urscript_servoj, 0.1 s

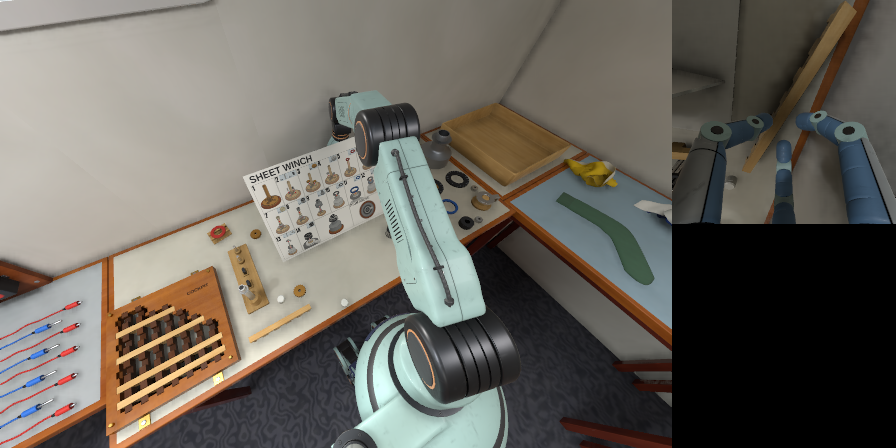R joints 15 57 54 3 58 -2, 646 -175 52, 7 -1 -100, 97 -25 7, 30, tips 0 -23 147, 20 12 146, -20 11 147. Torso joints 276. Base. Camera 34 176 693, 48 -27 -83, -48 -88 0
servoj([0.2610, 0.9866, 0.9349, 0.0523, 1.0189, -0.0275])
rq_move(201)
set_thumb([0.000, -0.023, 0.147])
set_index([0.020, 0.012, 0.146])
set_middle([-0.020, 0.011, 0.147])
set_torso([0.276])
set_base([0.000, 0.000, 0.0000])

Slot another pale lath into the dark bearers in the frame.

servoj([0.2573, 1.0093, 0.9233, 0.0529, 1.0079, -0.0334])
rq_move(202)
